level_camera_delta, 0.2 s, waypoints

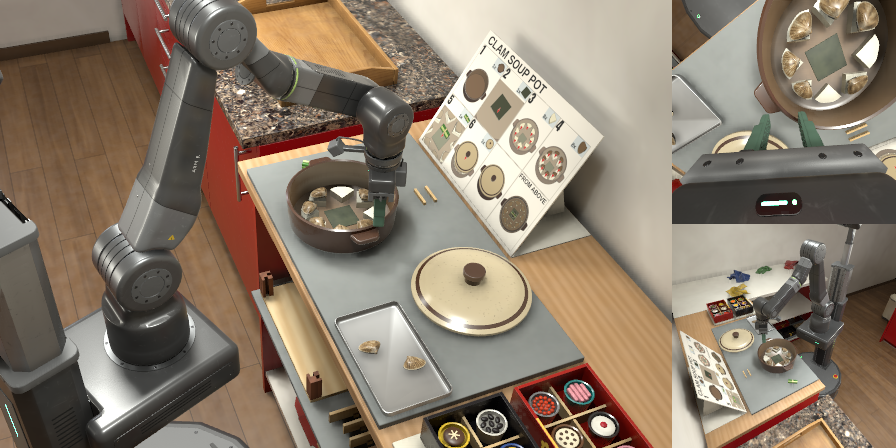R 108 1062 1215, 0 100 1, 6 -1 100, 40. Base. Camera 1179, 2 67 74, 100 -2 0

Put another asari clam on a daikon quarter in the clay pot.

R510499440499492500500 B500500500
